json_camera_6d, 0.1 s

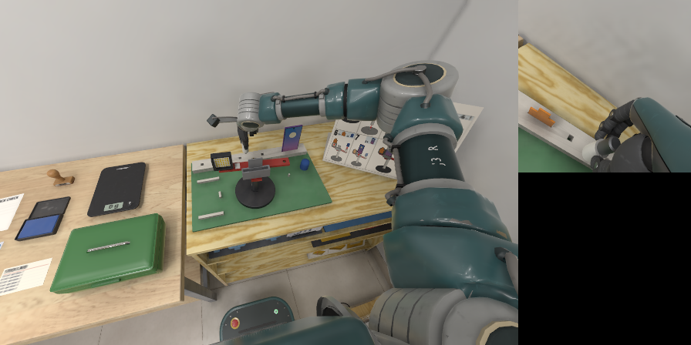R -51 -106 699, 1 64 77, -20 -75 63, 17, tips 15 31 124, 23 63 125, 6 63 125, -9 40 59, -21 39 53. Base. Head -13 53. Camera 633, 0 -60 -80
{"arm": {"position": [-0.051, -0.106, 0.699], "rotation": [-0.980, 0.161, -0.118, -0.199, -0.750, 0.631], "gripper": 0.017, "thumb": [0.015, 0.031, 0.124], "index": [0.023, 0.063, 0.125], "middle": [0.006, 0.063, 0.125], "ring": [-0.009, 0.040, 0.059], "little": [-0.021, 0.039, 0.053]}, "base": [0.000, 0.000, 0.000], "head": [-0.226, 0.926]}

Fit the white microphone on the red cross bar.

{"arm": {"position": [-0.022, -0.105, 0.658], "rotation": [-0.983, 0.146, -0.110, -0.182, -0.747, 0.640], "gripper": 0.002, "thumb": [0.016, 0.046, 0.120], "index": [0.022, 0.055, 0.122], "middle": [0.006, 0.056, 0.122], "ring": [-0.009, 0.040, 0.058], "little": [-0.020, 0.039, 0.053]}, "base": [0.000, 0.000, 0.000], "head": [-0.225, 0.926]}
